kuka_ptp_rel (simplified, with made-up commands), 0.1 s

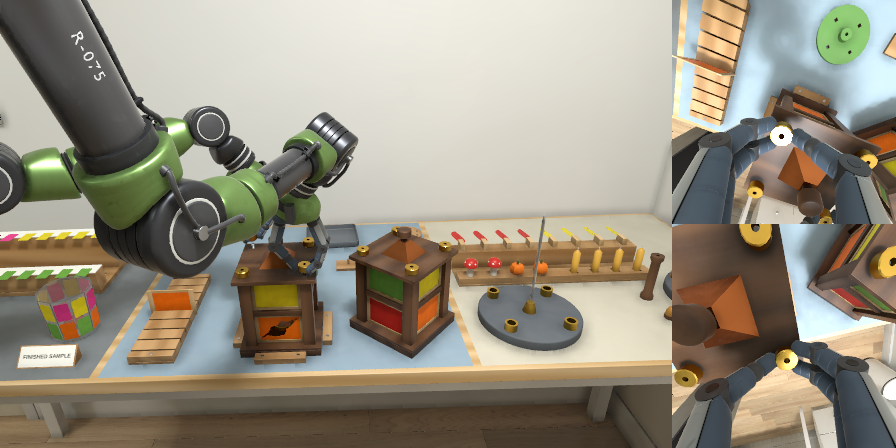R joints -10 11 86 36 -109 76, 494 -92 197, 2 -5 -100, 54 -84 6, 14, tips 0 -15 143, 12 16 146, -12 15 146. L joints -17 3 97 11 -64 162, 513 69 207, -4 3 -100, 83 -55 -5, 14, tips 0 15 144, 12 -17 146, -12 -15 146. Torso joints 843. Base. Camera -35 -636 624, 69 59 -42, 64 -77 -4

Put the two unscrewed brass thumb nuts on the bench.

R: PTP_REL {A1 0.00, A2 -0.01, A3 0.38, A4 0.07, A5 -0.29, A6 0.22}
R: GRIP(0.2)
L: GRIP(0.1)
